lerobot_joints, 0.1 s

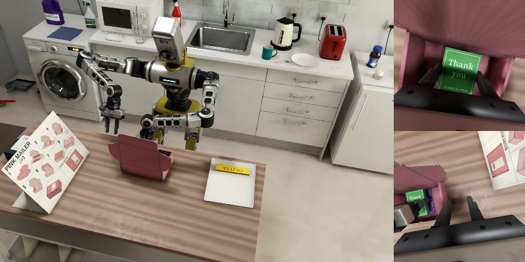R joints 125 47 -118 115 -93 68 66, 480 -190 186, 43 0 -91, 1 -100 0, 36. L joints 85 13 -90 86 -112 83 74, 511 -1 72, 31 0 -95, -1 -100 0, 78. Torso joints 430. Base. Camera 1682 557 1373, -73 -18 -65, -26 96 3
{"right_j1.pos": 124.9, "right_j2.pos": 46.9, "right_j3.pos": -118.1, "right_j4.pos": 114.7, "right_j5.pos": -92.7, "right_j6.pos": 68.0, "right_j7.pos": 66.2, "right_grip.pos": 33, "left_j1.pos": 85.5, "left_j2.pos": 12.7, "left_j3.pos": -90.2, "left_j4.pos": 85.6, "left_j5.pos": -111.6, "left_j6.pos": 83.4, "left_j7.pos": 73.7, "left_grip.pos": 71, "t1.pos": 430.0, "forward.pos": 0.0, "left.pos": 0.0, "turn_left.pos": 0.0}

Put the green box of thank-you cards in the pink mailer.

{"right_j1.pos": 124.9, "right_j2.pos": 47.0, "right_j3.pos": -118.1, "right_j4.pos": 114.7, "right_j5.pos": -92.7, "right_j6.pos": 68.0, "right_j7.pos": 66.2, "right_grip.pos": 33, "left_j1.pos": 82.3, "left_j2.pos": 12.5, "left_j3.pos": -92.3, "left_j4.pos": 84.6, "left_j5.pos": -114.6, "left_j6.pos": 80.2, "left_j7.pos": 74.3, "left_grip.pos": 66, "t1.pos": 430.2, "forward.pos": 0.0, "left.pos": 0.0, "turn_left.pos": 0.0}
